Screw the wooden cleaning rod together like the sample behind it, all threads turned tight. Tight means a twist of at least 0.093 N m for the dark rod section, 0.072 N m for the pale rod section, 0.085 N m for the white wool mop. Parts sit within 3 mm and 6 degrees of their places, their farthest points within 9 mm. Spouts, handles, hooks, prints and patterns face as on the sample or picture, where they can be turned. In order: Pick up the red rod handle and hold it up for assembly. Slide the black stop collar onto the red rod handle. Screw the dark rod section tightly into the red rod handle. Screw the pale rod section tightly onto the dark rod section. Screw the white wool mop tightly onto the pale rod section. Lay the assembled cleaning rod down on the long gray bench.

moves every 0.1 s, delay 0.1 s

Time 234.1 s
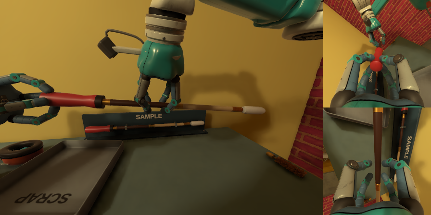C515 R496514311486590541564477574031t500478623i522500623m500522623r478500623e573469306 L445511303599495514515509402021t500516621i517500622m500481622r483500621e380537228

Rt500505497i492500496m500491496r508500496 Lt499477484i460494461m496544460r540493468
Rt500517488i474500482m500473481r526500482 Lt499477484i460494461m496544460r540493468
Rt500527477i462500464m500461462r538500463 Lt499477484i460494461m496544459r540493468
Rt500530475i461500460m500460458r540500459 Lt499477484i460494461m496544459r540493468
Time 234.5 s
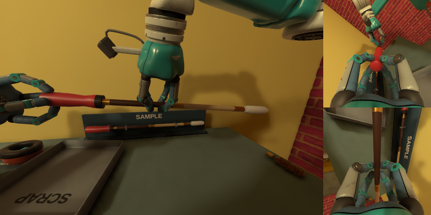C515 R496514311486590541564477574015t500485622i514500622m500514623r486500623e573469306 L445511303599495514515509402021t500516621i517500622m500481622r483500621e380537228

Rt500522482i469500469m500467466r533500467 Lt499477484i461494462m496544458r544494459
Rt500520484i470500471m500469469r531500469 Lt499477484i461494461m496544458r544494459
Rt500487507i506500507m500505506r495500506 Lt499477483i461494461m496544458r543494461
Lt499477483i461494461m496544458r541494464
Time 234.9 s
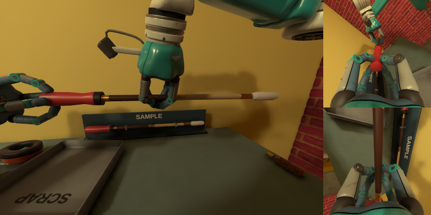C515 R496514311486590541564477574000t500495617i505500617m500505617r495500618e573469306 L445511303599495514515509402021t500515621i517500621m500481622r482500622e380537228

Ri504500505m500503505r497500504 Lt499477484i461494462m496544459r541494465
Rt500506498i491500495m500491495r510500495 Lt499477484i461494461m496544459r541494465
Rt500523486i472500477m500472477r528500477 Lt499477484i461494461m496544459r541494465
Rt500532475i463500460m500463459r537500459 Lt499477484i461494461m496544458r541494464
